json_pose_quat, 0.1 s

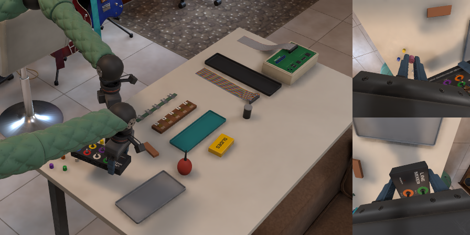R 895 -53 965, -8 4 -100, -43 -90 0, 74. L 858 139 1001, 0 0 -100, 33 -94 0, 13. Camera 1021 -1300 2228, 3 76 -65, 100 0 6
{"right": {"position": [0.895, -0.053, 0.965], "rotation": [0.011, -0.975, 0.218, 0.042], "gripper": 0.074}, "left": {"position": [0.858, 0.139, 1.001], "rotation": [0.001, 0.986, 0.167, 0.002], "gripper": 0.013}}

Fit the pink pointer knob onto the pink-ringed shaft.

{"right": {"position": [0.896, -0.052, 0.966], "rotation": [0.012, -0.975, 0.218, 0.045], "gripper": 0.064}, "left": {"position": [0.833, 0.103, 1.043], "rotation": [-0.001, 0.960, 0.281, 0.002], "gripper": 0.000}}
